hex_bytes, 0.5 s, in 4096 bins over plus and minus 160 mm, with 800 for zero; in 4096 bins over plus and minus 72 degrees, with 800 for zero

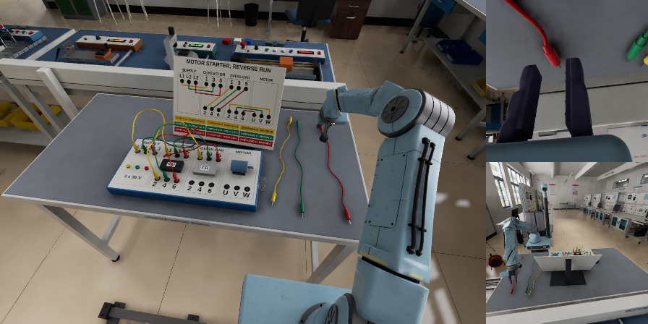R 316 629 721, 0 92 40, -100 -1 2, 24. Base. Head 8 50. Camera 1479, 0 77 64, 100 0 0

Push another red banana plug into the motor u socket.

7657B28D58077517FCABE800800800800800
